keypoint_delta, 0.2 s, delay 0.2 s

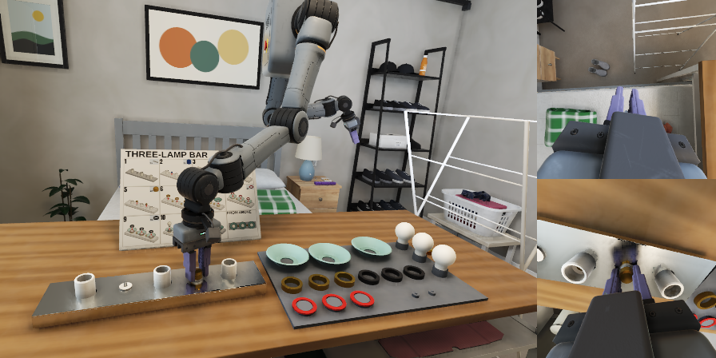R -135 397 620, 0 100 1, 73 0 68, 24. L 471 176 1588, 46 87 17, 5 17 -98, 14. Base. Camera 446, 2 26 97, 100 -8 0

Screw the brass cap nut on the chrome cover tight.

R500500500493500534507500466 L500500500 B500500500
